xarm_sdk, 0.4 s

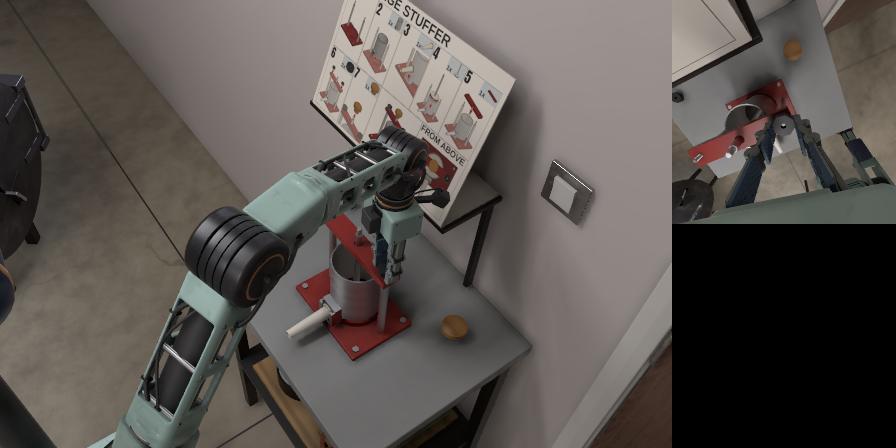R 555 154 245, 0 0 -100, -14 -99 0, 32. Base. Camera 62 -400 1224, 37 53 -76, 83 -56 1
arm.set_servo_cartesian([554.5, 153.7, 244.9, -180.0, 0.2, -8.2])
arm.set_gripper_position(199)
base.move(0.0, 0.0, 0.0)

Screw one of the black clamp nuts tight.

arm.set_servo_cartesian([558.3, 152.7, 244.8, -180.0, -0.2, -60.7])
arm.set_gripper_position(0)
base.move(0.0, -0.2, 0.0)
